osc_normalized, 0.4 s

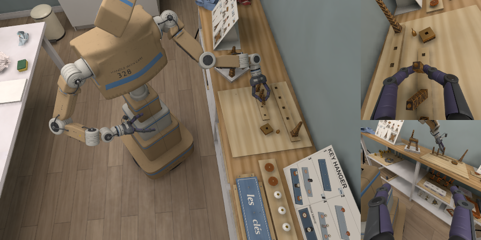R 269 -94 124, 11 94 -33, 98 -5 19, 126, tips 0 -74 146, 0 74 147. L 558 525 85, 69 -22 -69, -47 -86 -20, 10, tips 0 11 145, 0 -16 146. Base. Camera 1046 -290 1381, -45 24 -86, 60 80 -9

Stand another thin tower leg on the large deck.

[-0.001, 0.002, 0.000, 0.000, 0.000, 0.000, -1.00, 0.000, 0.000, 0.000, 0.000, 0.000, 0.000, -0.064, -0.129, 0.447, 0.007, 0.004, 0.090, 1.00, 0.000, 0.000, 0.000, 0.000, 0.000, 0.000, 0.000, 0.000, 0.000]
